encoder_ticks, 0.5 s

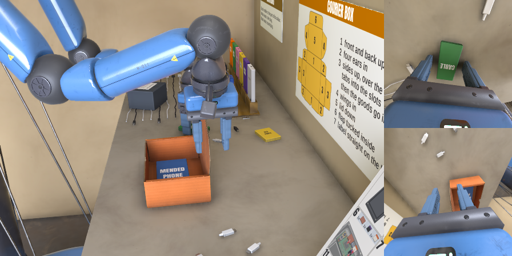R joints 5 32 78 11 -113 -105, 606 -225 192, -3 18 -98, -97 -23 -1, 44. L joints 7 11 80 0 -91 148, 499 268 16, 0 0 -100, -41 -91 0, 73. Torso joints 719. Base. Camera 683 -981 557, -14 91 -40, 99 12 -6
2108,2415,2937,2172,763,858,44,2129,2171,2955,2048,1015,3737,73,719,0,0,2048

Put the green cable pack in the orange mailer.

2108,2415,2937,2172,763,858,43,2129,2169,2956,2048,1017,3737,38,719,0,0,2048
